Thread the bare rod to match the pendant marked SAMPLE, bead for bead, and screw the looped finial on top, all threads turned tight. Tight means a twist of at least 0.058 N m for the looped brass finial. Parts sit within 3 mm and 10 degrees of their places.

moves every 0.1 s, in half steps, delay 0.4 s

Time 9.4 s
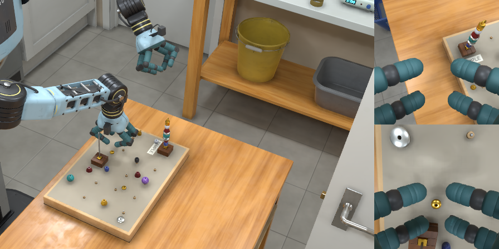C542 R469788544502599511596501473015t519484609i519516609m481515609r481485609e411710492 L503745578550571450429500430022t519519609i519481609m481481609r481519609e446697676

R497498499
hold
hold
R497506499
R496514501
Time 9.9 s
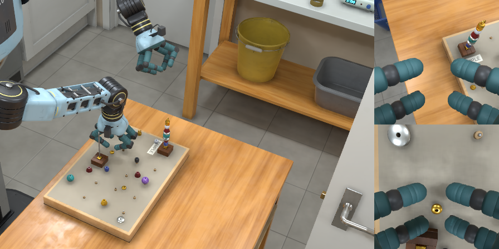C542 R469789544503599510597500474015t519484609i519516609m481515609r481485609e411709492 L503745578550571450429500430022t519519609i519481609m481481609r481519609e446698676

R496518501
R496518499
R497514499
R497508499
hold
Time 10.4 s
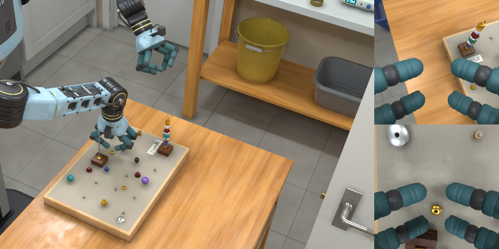C542 R469790544502599510597500474015t519484609i519516609m481515609r481485609e412710493 L503745578550571450429500430022t519519609i519481609m481481609r481519609e446698676

hold
hold
R497500499
R497502499
R497504499
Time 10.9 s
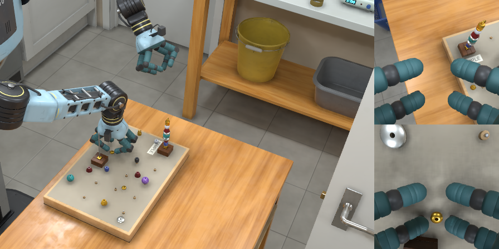C542 R469793544502599510597500474015t519484609i519516609m481515609r481485609e412712493 L503745578550571450429500430022t519519609i519481609m481481609r481519609e446698676

R496506499
R496506499
R497506499
R497506499
R497498499
hold
R497498499
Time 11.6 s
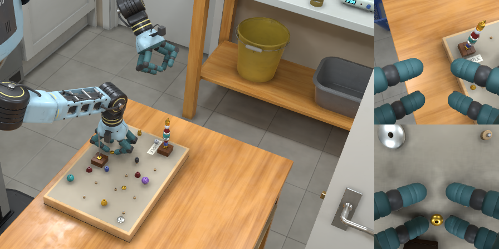C542 R469794544503599510597500474015t519484609i519516609m481515609r481485609e411712494 L503745578550571450429500430022t519519609i519481609m481481609r481519609e446698676

hold
hold
hold
Rt500502500i500498500m500498500r500502500
Rt500505500i500495500m500495500r500505500
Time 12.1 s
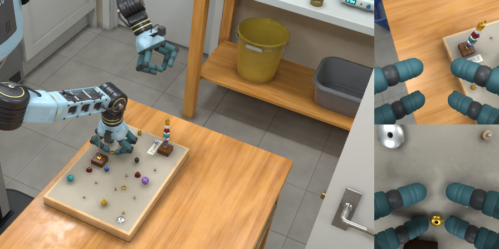C542 R469794544502599510597500474015t519484609i519516609m481515609r481484609e411712494 L503745578550571450429500430022t519519609i519481609m481481609r481519609e446698676

hold
Rt500505500i500495500m500495500r500505500
Rt500505500i500495500m500495500r500505500
Rt500505500i500495500m500501500r500499500
Rt500505500i500495500m500501500r500499500
R497500499t500500499i500499499m500498499r500502499
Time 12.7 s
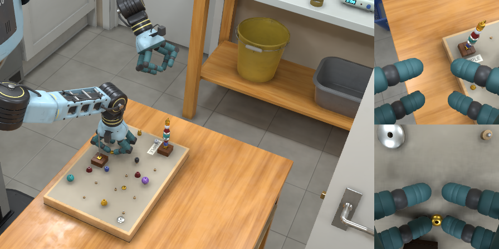C542 R469794544502599510597500474006t519489609i519511609m481511609r481489609e411712494 L503745578550571450429500430022t519519609i519481609m481481609r481519609e446698676

R497496499t500500498i500499498m500496498r500504498
R497494499t500500499
R497490499t500501499i500498498m500496498r500504498
R497486499
R496480499i500500499m500498499r500502499
R496474499
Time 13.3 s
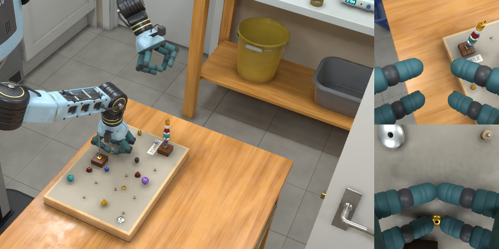C542 R469794544502599510597500474000t519493608i519507608m481510608r481490608e411712493 L503745578550571450429500430022t519519609i519481609m481481609r481519609e446698676

R497468499
R498466501i500499500
R498470501i500497499m500497498r500504498
R498478501
Ri500498499r500503498
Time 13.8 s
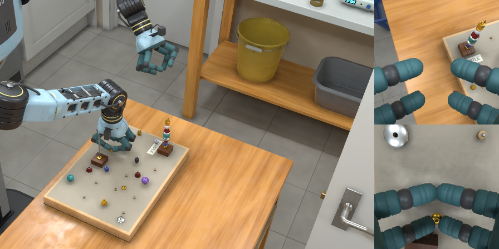C542 R469790544503599510597500474000t519493608i519507608m481509608r481491609e411710492 L503745578550571450429500430022t519519609i519481609m481481609r481519609e446698676

Ri500500499m500498499r500502499
Ri500500499
Ri500500499
R496498499i500499500
R495478497
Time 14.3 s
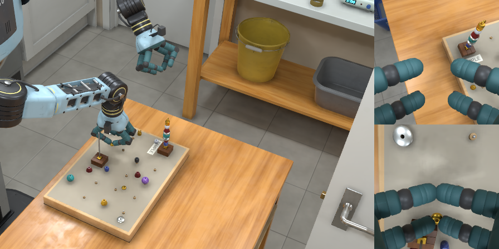C542 R469785544503599510597500474000t519493608i519507608m481509609r481491609e411708491 L503745578550571450429500430022t519519609i519481609m481481609r481519609e446698676

R494450494i500498499m500496498r500503498
R487420485m500497498e492454473
R477398474i500499500m500498499r500502499
R466394458498500501500
R457404449
R460436452
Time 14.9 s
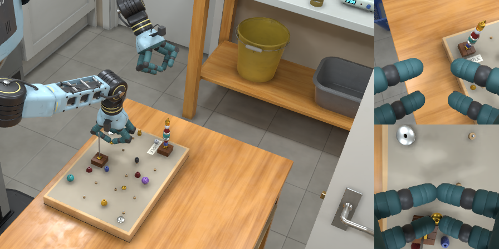C542 R469780544503599510597500474000t519493608i519507608m481509609r481491609e411704489 L503745578550571450429500430022t519519609i519481609m481481609r481519609e446698676

R470472463
R481498479
hold
R495502497
hold
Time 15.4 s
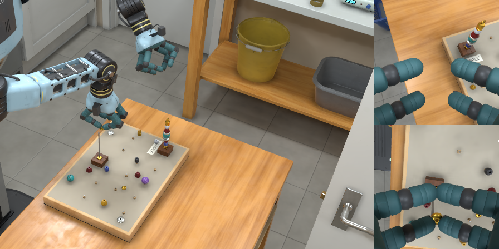C542 R462761535503599510597499474000t519493608i519507608m481509609r481491609e404695477 L503745578550571450429500430022t519519609i519481609m481481609r481519609e446697676

hold
hold
R498500501
R501504502
R501506504
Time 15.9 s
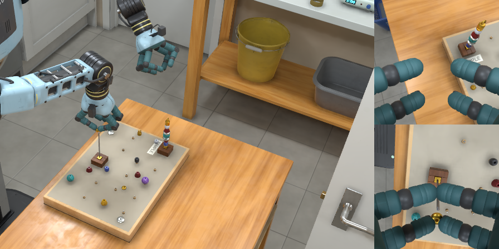C542 R461762533502600510597500474000t519493608i519507608m481509609r481491609e403695476 L503745578550571450429500430022t519519609i519481609m481481609r481519609e446697676

R501508504
hold
R498504501
R497502499
R497502497
R497504497
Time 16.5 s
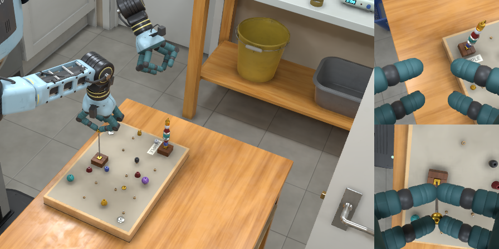C542 R461763534502600509597500474000t519493608i519507608m481509609r481491609e404696477 L503745578550571450429500430022t519519609i519481609m481481609r481519609e446697676

R495504497
R495504497
R496504499
R497506499
R498508501
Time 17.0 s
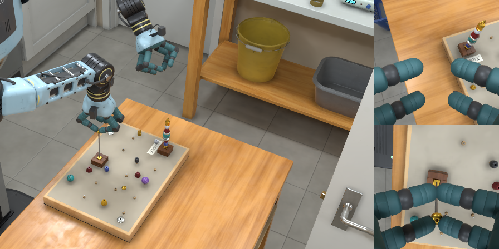C542 R461764534502600509597500474000t519493608i519507608m481509609r481491609e404696477 L503745578550571450429500430022t519519609i519481609m481481609r481519609e446697676

hold
hold
R497500499
hold
hold
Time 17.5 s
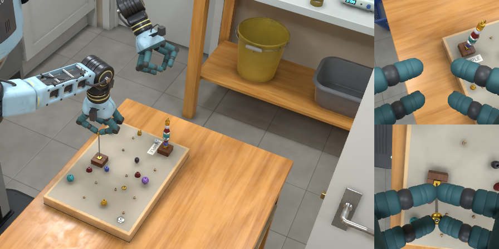C542 R461765534502600510597500474000t519493608i519507608m481509609r481491609e404697477 L503745578550571450429500430022t519519609i519481609m481481609r481519609e446697676

R496520499e503504503
R496542499
R497558499
R497560499
R497554499
R496542499
R496526499
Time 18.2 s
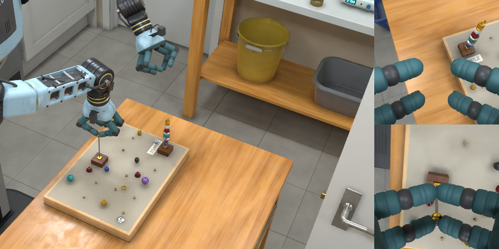C542 R461769534502600509597500474000t519493608i519507608m481509609r481491609e405698478 L503745578550571450429500430022t519519609i519481609m481481609r481519609e446697676

hold
hold
hold
hold
Rt500499500i500500499
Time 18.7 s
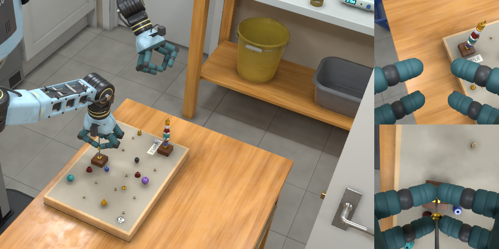C542 R461780534502600510597500474000t519493608i519507608m481509609r481491609e405704479 L503745578550571450429500430022t519519609i519481609m481481609r481519609e446698676

Rt500497500i500503500m500501499r500499499
Rt500492501i500508501m500506500r500494500
Rt500489501i500511501m500509500r500491500
Rm500509501r500491501
Ri500506500
Rr500497500
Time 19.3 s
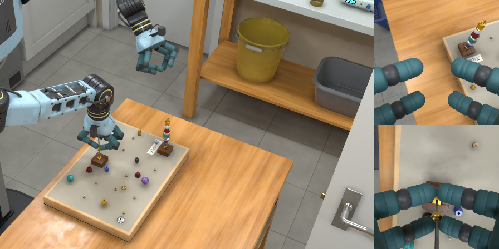C542 R461780534502600510597500474001t519491608i519508608m481510608r481490609e405704479 L503745578550571450429500430022t519519609i519481609m481481609r481519609e446698676

Rm500501500
R498492501
R498464501
R497430499e498462492
R497398499500504500500
R499380498500512500500
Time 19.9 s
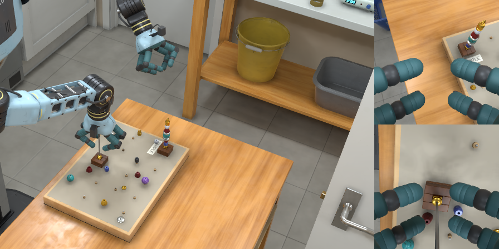C542 R461780534502600510597500474022t519481609i519519609m481519609r481481609e405704479 L503745578550571450429500430022t519519609i519481609m481481609r481519609e446698676

R503370495500532500500
R510368491500554500500e494436500
R515374483500570500500
R521390474501578502500
R526450464501582502500
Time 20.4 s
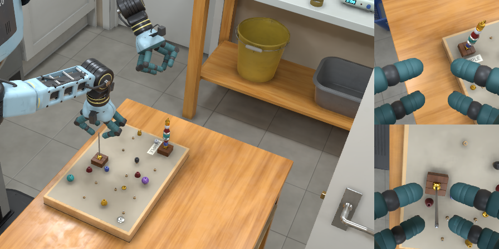C542 R462762534504599509595499470022t519481609i519519609m481519609r481481609e404694477 L503745578550571450429500430022t519519609i519481609m481481609r481519609e446698676

R531512459500582500500
R527566460500582500500e504520501
R519588467499582498500e507526502
R511598474499582498500e507532502
R505602477499582498500e510538505
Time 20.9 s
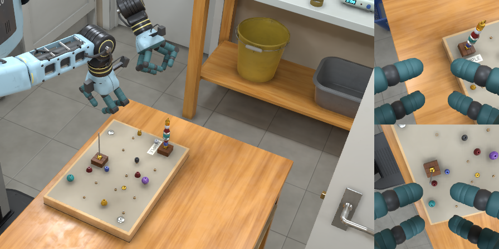C542 R466741529507600507566500425022t519481609i519519609m481519609r481481609e402685477 L503745578550571450429500430022t519519609i519481609m481481609r481519609e446698676

R502608480499582498500e508544506
R500614481499582498500e512550511
R497616484499576498500e514554517
R496612487499566498500e512552517
R495596491499546498500e507546515
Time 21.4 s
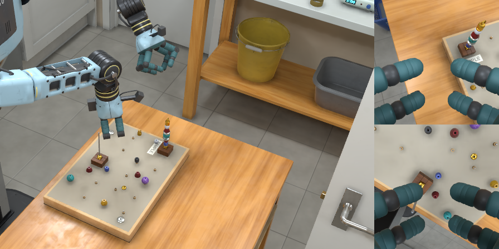C542 R471761522509600501509500400022t519481609i519519609m481519609r481481609e404692478 L503745578550571450429500430022t519519609i519481609m481481609r481519609e446698676

R494576495499526496500e509538516
R495546497499512498500
R496522499
hold
hold
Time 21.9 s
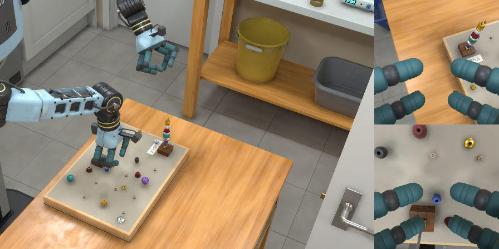C542 R471784519509600496460500408022t519481609i519519609m481519609r481481609e407703481 L503745578550571450429500430022t519519609i519481609m481481609r481519609e446698676

hold
R496480499
R496456499
R497424499
R497404499
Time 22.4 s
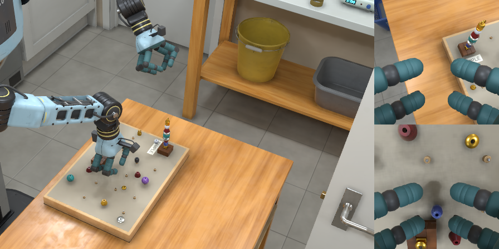C542 R471788519509599496457500410022t519481609i519519609m481519609r481481609e407704482 L503745578550571450429500430022t519519609i519481609m481481609r481519609e446698676

R497390499e493444490
R497390499500500500500
R496404499
R496426499
R496456499
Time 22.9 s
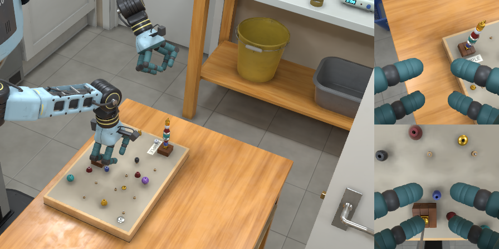C542 R471775519510599496457500410022t519481609i519519609m481519609r481481609e406699479 L503745578550571450429500430022t519519609i519481609m481481609r481519609e446698676

R497480499
hold
R497498499
hold
R497504499
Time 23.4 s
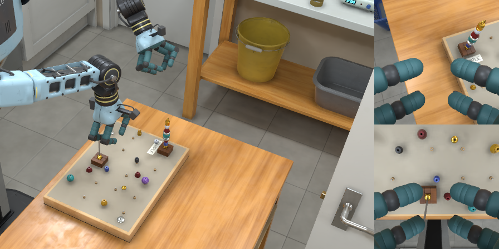C542 R471758519510599496457500410022t519481609i519519609m481519609r481481609e404689478 L503745578550571450429500430022t519519609i519481609m481481609r481519609e446698676

R497526499
R497556499
R497586499
R496602499e509546510
R496604499e511550513
R496596499e509546514
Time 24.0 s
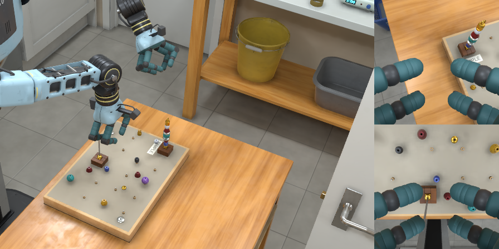C542 R471761519509599496457500410022t519481609i519519609m481519609r481481609e404691478 L503745578550571450429500430022t519519609i519481609m481481609r481519609e446698676

R497580499e509538516
R496560499e509530514
R497534499
hold
R497502499
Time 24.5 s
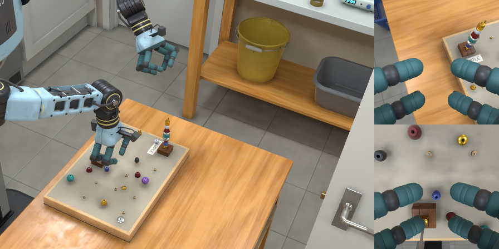C542 R471780519509600496457500410022t519481609i519519609m481519609r481481609e406700480 L503745578550571450429500430022t519519609i519481609m481481609r481519609e446698676

hold
hold
R498510501500498500500
R498520501
R498526501
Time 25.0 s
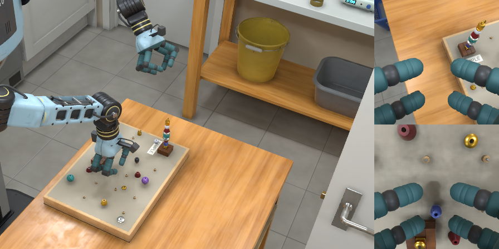C542 R471788519510599496457500410022t519481609i519519609m481519609r481481609e407704482 L503745578550571450429500430022t519519609i519481609m481481609r481519609e446698676

R497524499
R497518499
R497510499
hold
hold
hold
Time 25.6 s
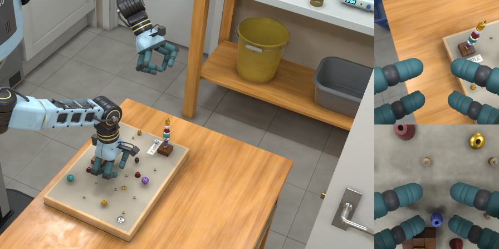C542 R471793519509599496458500409022t519481609i519519609m481519609r481481609e407707483 L503745578550571450429500430022t519519609i519481609m481481609r481519609e446698676

Rt500505500i500495500m500495500r500505500
hold
Rt500505500i500495500m500495500r500505500
Rt500505500i500495500m500495500r500505500
Rt500505500i500495500m500495500r500505500
Rt500500499i500499499m500499499r500501499
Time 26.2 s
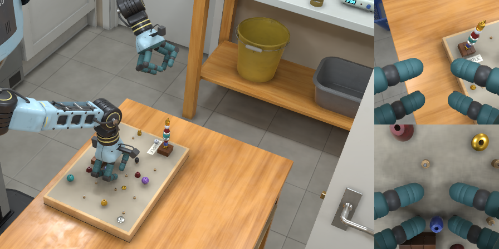C542 R471794519509599496458500409016t519485609i519516609m481516609r481484609e407707483 L503745578550571450429500430022t519519609i519481609m481481609r481519609e446698676

Rt500500498i500498498m500497497r500503497
hold
Rt500503499i500497498m500495497r500505497
Rt500502500
hold
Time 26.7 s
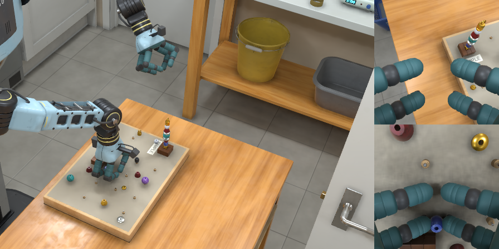C542 R471794519509599496458500409007t519488608i519511608m481513609r481487609e407707483 L503745578550571450429500430022t519519609i519481609m481481609r481519609e446698676

Ri500499500r500504498
hold
hold
hold
hold
hold
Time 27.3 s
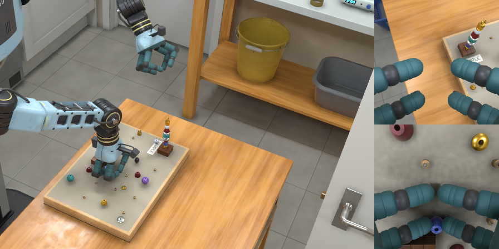C542 R471794519509599496458500409002t519491607i519509607m481512609r481488608e407707483 L503745578550571450429500430022t519519609i519481609m481481609r481519609e446698676

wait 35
R497496499
R497492499
R497488499
R496484499
R496478499
R498472501
R498466501
R497468499
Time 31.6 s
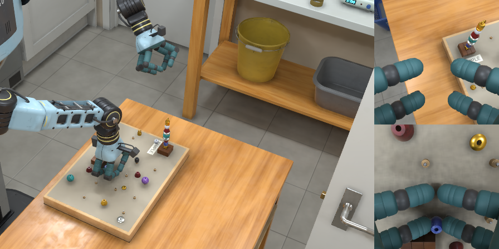C542 R471792519509599496458500409002t519491608i519508607m481512609r481487608e407706482 L503745578550571450429500430022t519519609i519481609m481481609r481519609e446698676

R497472499
R497480499
hold
hold
hold
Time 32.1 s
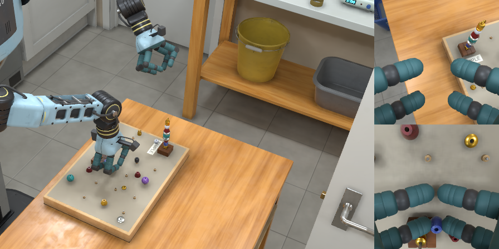C542 R471786519510599496458500409002t519491608i519508607m481512609r481487608e406703481 L503745578550571450429500430022t519519609i519481609m481481609r481519609e446698676

R496472501500496500500
R495440504500492500500e495466491
R490404509500486500500e492448488
R485388517500480500500e490440488
R472390532500480500500
R465410542500480500500
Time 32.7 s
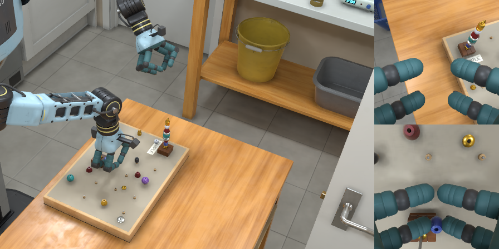C542 R471782519510599496459500409002t519491608i519508607m481512609r481487608e406700480 L503745578550571450429500430022t519519609i519481609m481481609r481519609e446698676

R466452540501486502500
R476494529501492502500
R486512515
hold
R496502501
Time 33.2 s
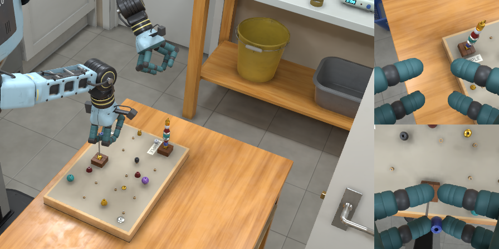C542 R466761525511599497472500404002t519491608i519508607m481512609r481487609e404689478 L503745578550571450429500430022t519519609i519481609m481481609r481519609e446698676

hold
hold
R496498499
hold
hold
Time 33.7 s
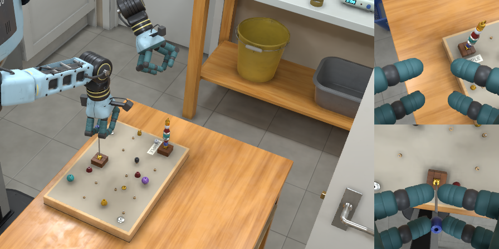C542 R464762528510599497474500403002t519491608i519508607m481512609r481487609e404690478 L503745578550571450429500430022t519519609i519481609m481481609r481519609e446698676

R499502498
R503504497
R505506496
R505504496
R501504497
hold
R496502499
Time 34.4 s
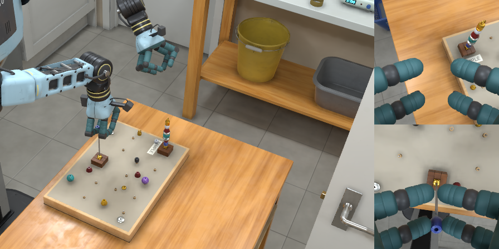C542 R465763528510599497474500404002t519491608i519508607m481512609r481487609e404691478 L503745578550571450429500430022t519519609i519481609m481481609r481519609e446698676

R496504499
R496504499
R496504499
R496504499
R496506499
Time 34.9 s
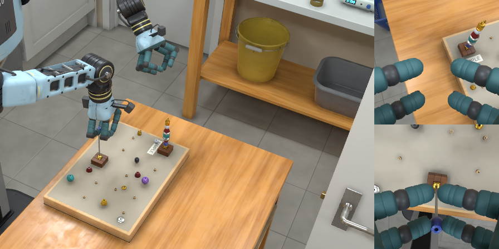C542 R466763528510599497474500404002t519491608i519508607m481512609r481487609e405691479 L503745578550571450429500430022t519519609i519481609m481481609r481519609e446698676

R497508499
R497508499
hold
hold
hold
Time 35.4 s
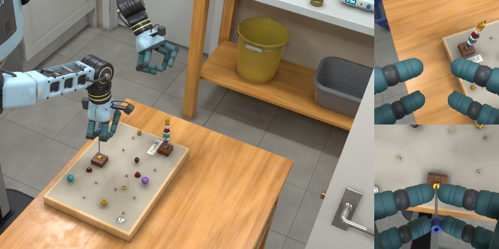C542 R465765528510599497474500404002t519491608i519508607m481512609r481487609e405692479 L503745578550571450429500430022t519519609i519481609m481481609r481519609e446698676

R498520501
R498542501
R498558501e510524512
R496562499
R496552499
R496542499
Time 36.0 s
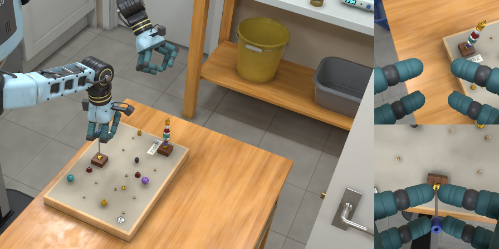C542 R465768528510599497474500403002t519491608i519508607m481512609r481487609e405694479 L503745578550571450429500430022t519519609i519481609m481481609r481519609e446698676

R497524499
hold
hold
hold
Rm500496498 L492498467500508500500t500501500i500499500m500499500r500501500
